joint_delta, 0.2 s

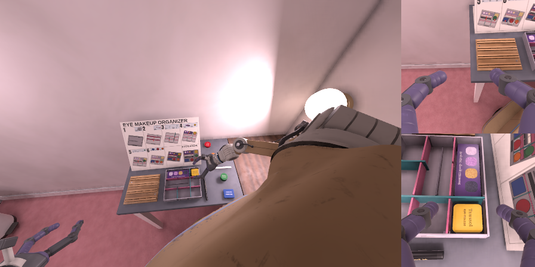R joints 1 41 -29 77 -35 4 107, 356 -262 54, 45 60 -66, 80 -61 0, 71, tips 0 -45 147, 0 43 147. L joints 9 57 -32 129 -34 -35 158, 390 215 261, 62 -44 -64, -58 -81 0, 52, tips 0 34 146, 0 -34 146. Torso joints 667. Base. Head -41 48. Camera 73 -52 754, 50 -44 -74, -66 -75 0

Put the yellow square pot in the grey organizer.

R465508509575544403558555t500470499i500527500 L500500500500500500500501t500500500i500500500 B500500500
